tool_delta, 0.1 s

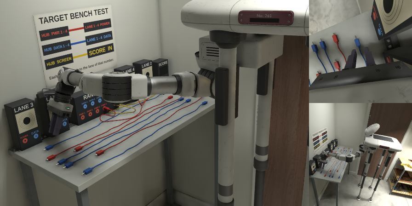R -433 539 1199, -31 90 -30, -69 0 72, 25. Base. Camera 1450, -2 35 94, 100 7 0

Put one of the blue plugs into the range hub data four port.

R516493524506501488500 B500500500
